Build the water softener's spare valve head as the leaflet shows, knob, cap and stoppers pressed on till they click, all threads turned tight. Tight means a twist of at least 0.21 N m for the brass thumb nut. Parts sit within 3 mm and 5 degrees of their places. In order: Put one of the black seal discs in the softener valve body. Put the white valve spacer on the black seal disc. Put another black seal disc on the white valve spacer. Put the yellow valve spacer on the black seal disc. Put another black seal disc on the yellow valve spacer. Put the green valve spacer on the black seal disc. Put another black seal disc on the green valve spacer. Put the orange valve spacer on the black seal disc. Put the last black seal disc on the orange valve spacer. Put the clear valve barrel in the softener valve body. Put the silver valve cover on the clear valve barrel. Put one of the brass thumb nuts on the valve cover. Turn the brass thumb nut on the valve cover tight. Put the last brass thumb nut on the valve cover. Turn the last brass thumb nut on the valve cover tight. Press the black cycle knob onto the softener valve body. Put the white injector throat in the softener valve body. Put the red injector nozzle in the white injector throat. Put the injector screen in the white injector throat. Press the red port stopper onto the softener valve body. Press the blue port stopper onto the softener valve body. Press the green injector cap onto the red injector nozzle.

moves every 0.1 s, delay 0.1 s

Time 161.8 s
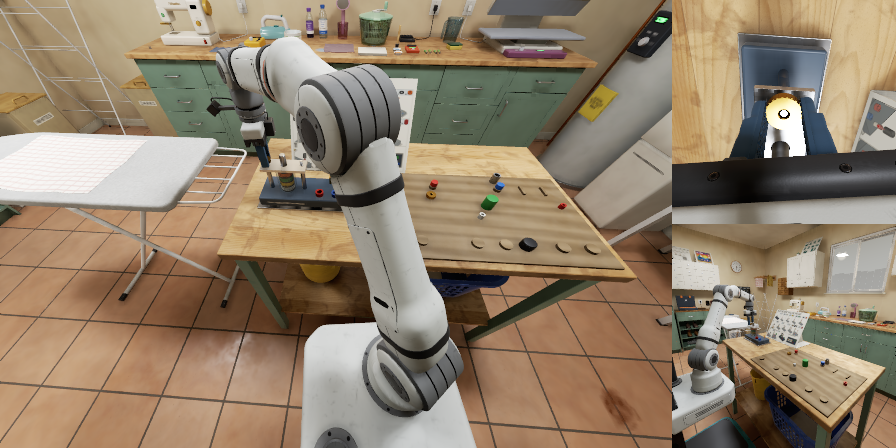C551 R447599387501600500502500600028e501532313

R498500498501555501500
R499500498501544501500
R499500498500522501500
hold
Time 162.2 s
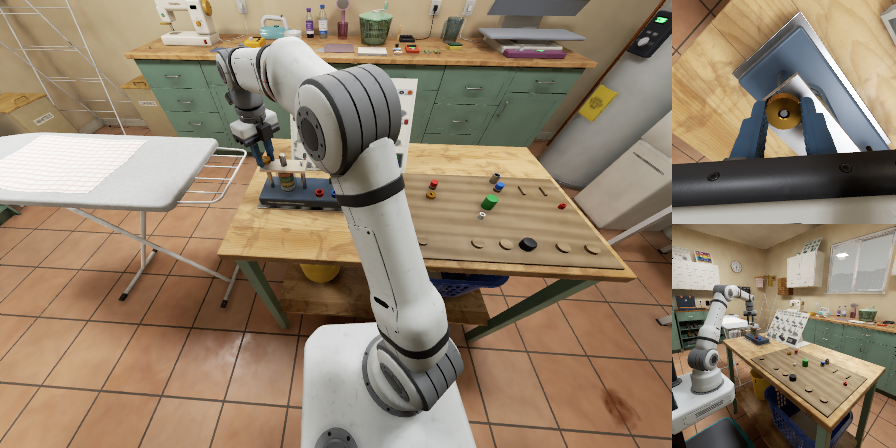C551 R447599387500600500566500576028e501532313

R499500499
hold
R499500499500499500510
R499500499500499500509
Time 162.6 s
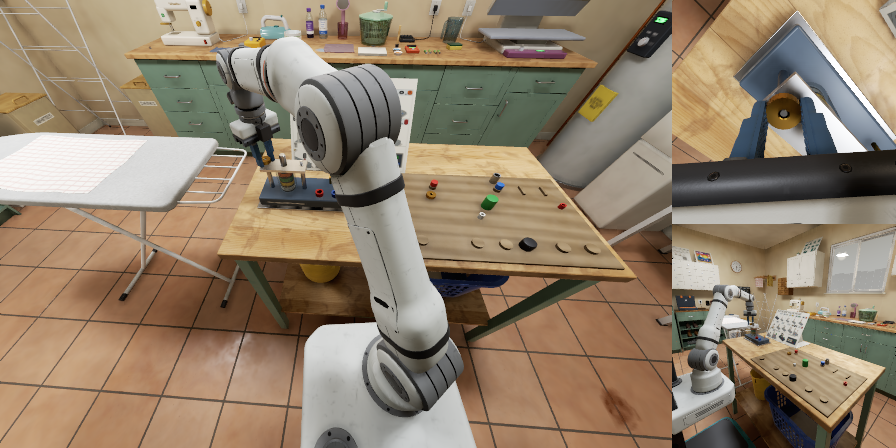C551 R447599387500600500567500574028e501532313

hold
hold
R500500500500488500500
R500500500500466500500
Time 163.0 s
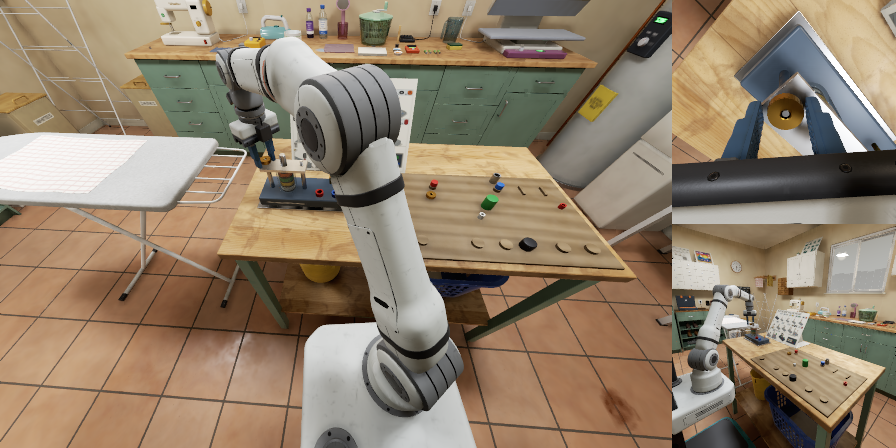C551 R447599387500600500565500576037e501532313

R500500500500449500500
R500499500500444500500
R500499500500444500500
R500500500500444500500
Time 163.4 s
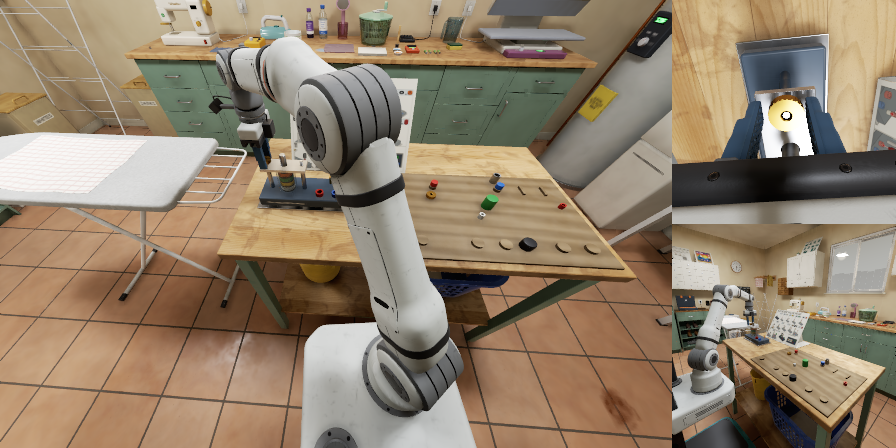C551 R447599387500600500497500600037e501531313

R500500500500444499500
R500500500500444499500
R500500499500444500500
R501500500500444500500
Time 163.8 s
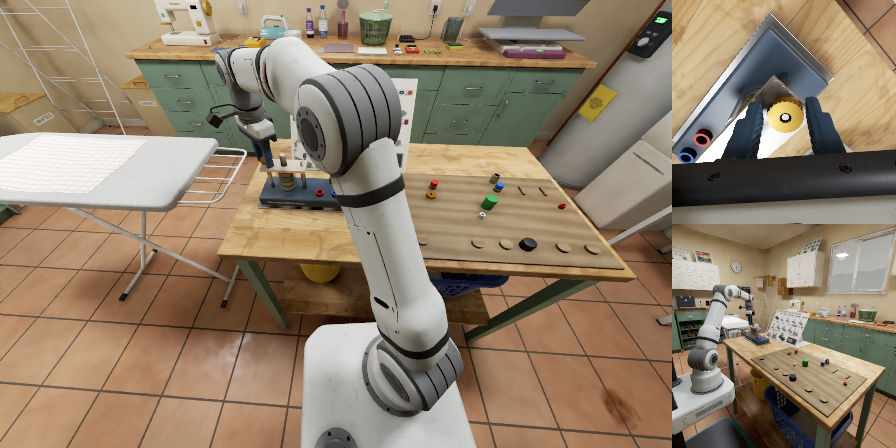C551 R447599387500600500424500565037e501531313

R500499500500444499500
R500499500500444499500
R500500500499444499500
R500500500500445499500
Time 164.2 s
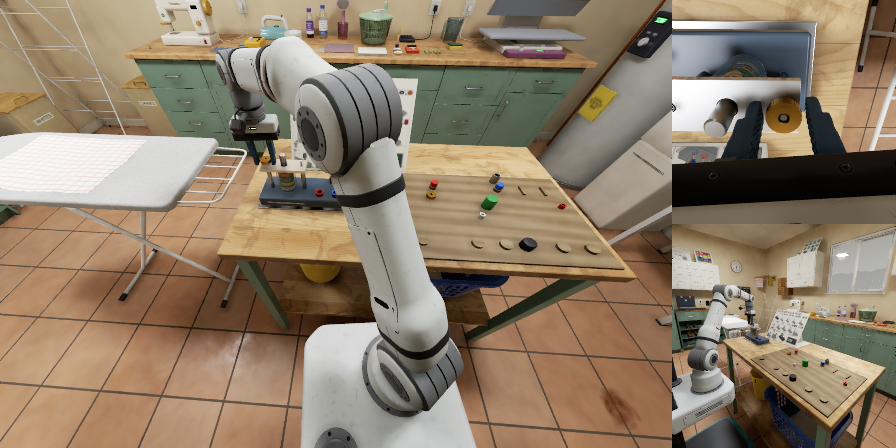C551 R447599387500600500401500487037e502531312

R500500500500445500500
R500499499500444500500
R500499500500444499500
R500500500500444499500
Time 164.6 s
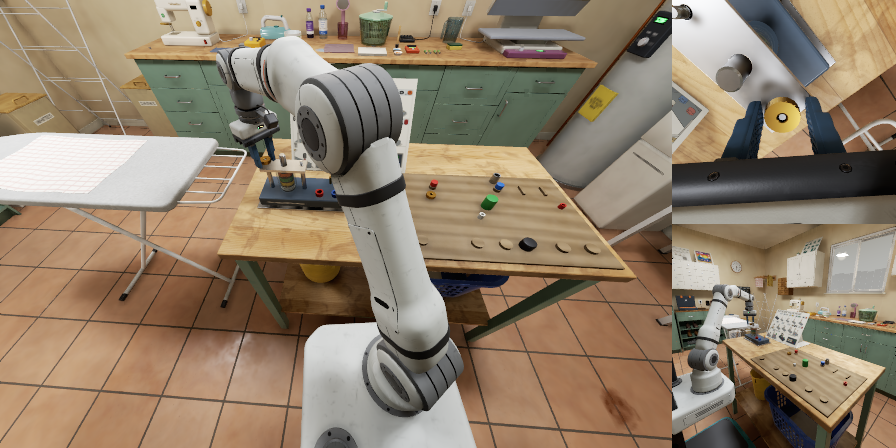C551 R447599387500600500443500418037e502531312

R500500500500444499500
R501500500500444500500
R500500500500444500500
R500500500500444499500
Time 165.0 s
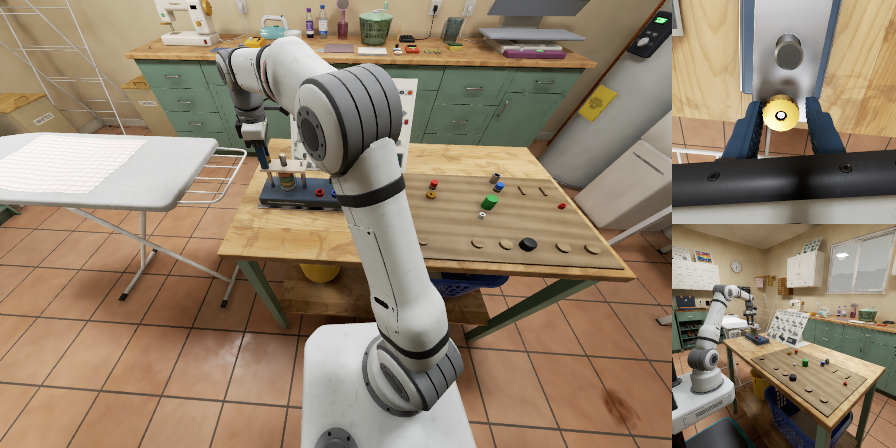C551 R447599387500600500523500403037e502531312

R500500500500444499500
R500500500500444499500
R500499500500444500500
R500499499500444500500
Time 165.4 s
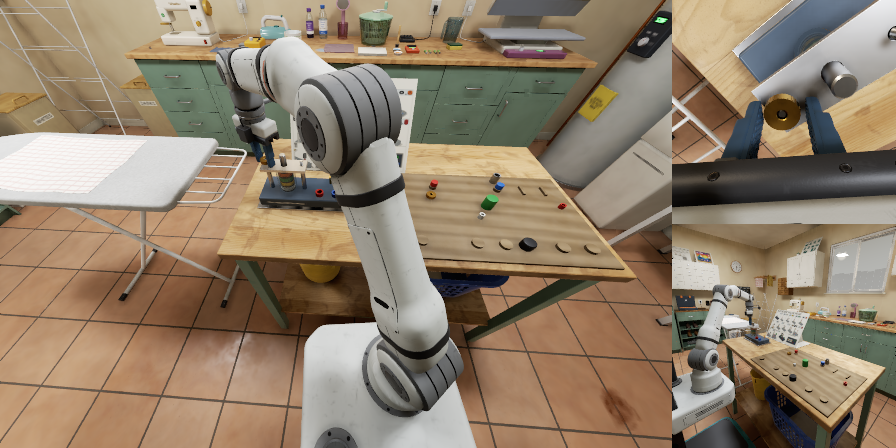C551 R447599387500600500588500452037e501531313

R500500500500444500500
R500500500500444499500
R500500500500457499500
R500500500500479500500
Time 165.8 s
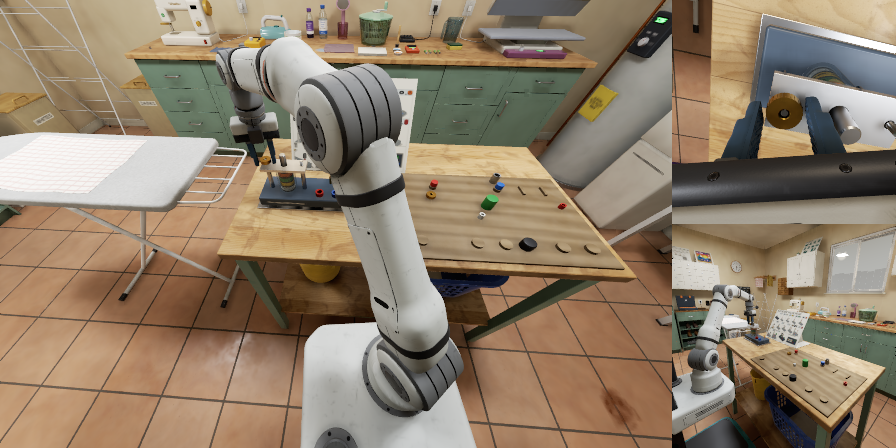C551 R447599387500600500595500531037e501531312

hold
hold
hold
R500499499500500500463
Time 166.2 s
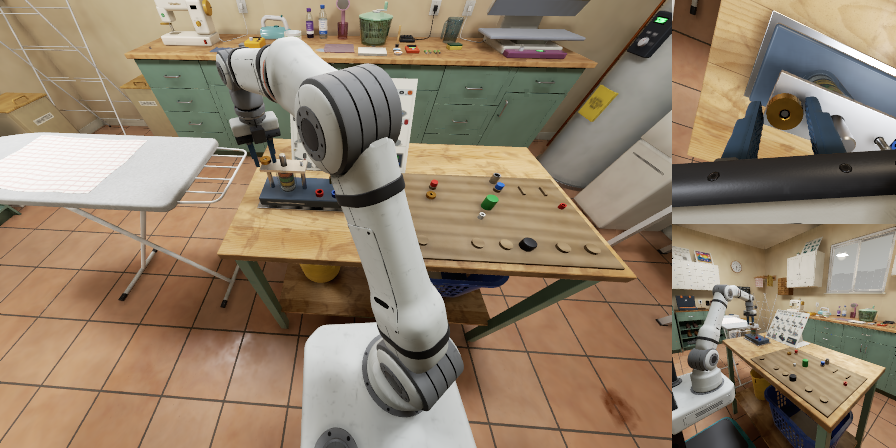C551 R447599387500600500591500541037e501531313

hold
hold
hold
R499500500
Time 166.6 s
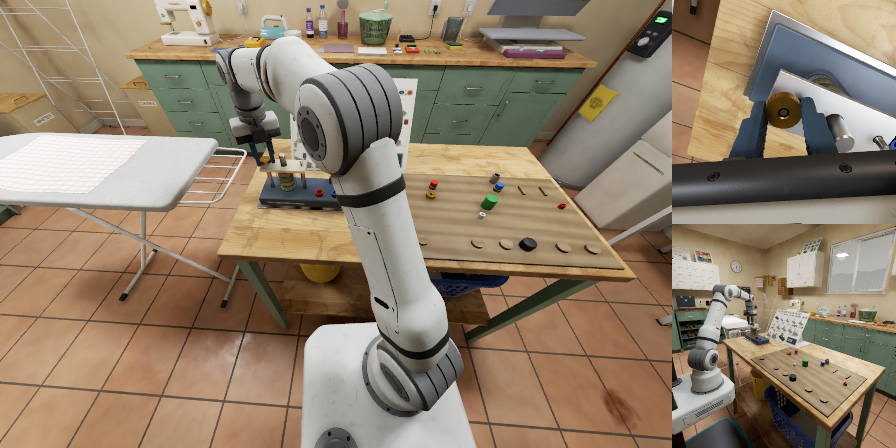C551 R447599387500600500591500541029e501531312

hold
R499500500500513500500
R499500500500535500500
R499500500500550501500
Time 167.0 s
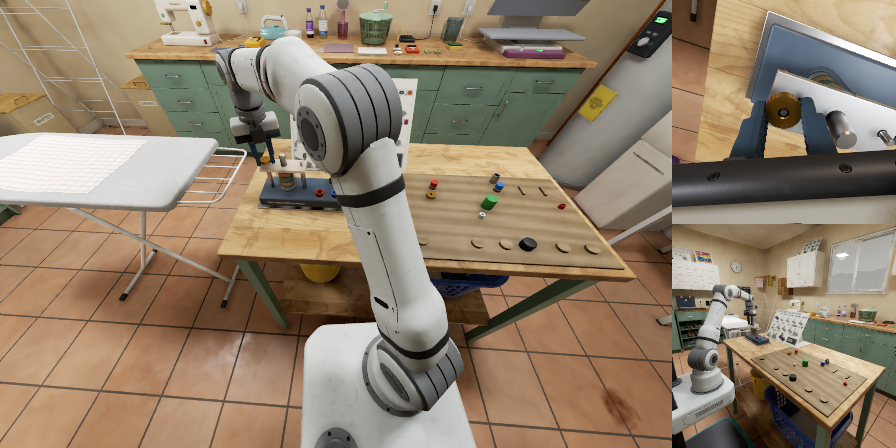C551 R447599387500600500596500527028e501531313

R500500500500555501500
R500500500500556501500
R501500500500556501500
R501500500500556501500
